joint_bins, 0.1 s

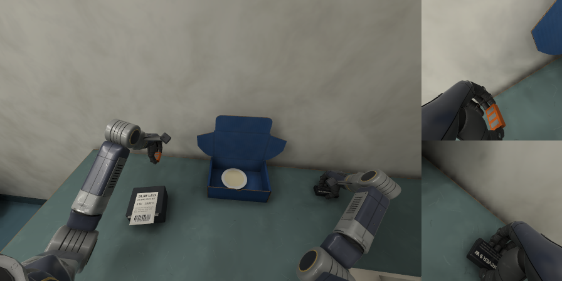R joints 15 36 27 70 9 -74 -43, 569 -417 15, 0 0 -100, 100 2 0, 35, tips 16 20 124, 21 71 125, 4 70 125, -13 69 122, -28 67 109. L joints 43 45 -45 95 25 -88 16, 565 274 147, 0 0 -100, -100 -7 0, 40, tips 15 -20 124, 21 -76 125, 4 -75 125, -13 -70 122, -28 -89 109. Torso joints 576. Base. Camera 118 9 645, 75 8 -66, 11 -99 0

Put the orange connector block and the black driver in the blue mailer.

128 129 128 130 127 125 129 53 128 128 128 128 128 128 128 128 128 128 128 128 128 128 128 128 128 128 128 128 128 128 68 128 128 128 128 128 128 128 128 128 128 128 128 128 128 128 128 128 128 128
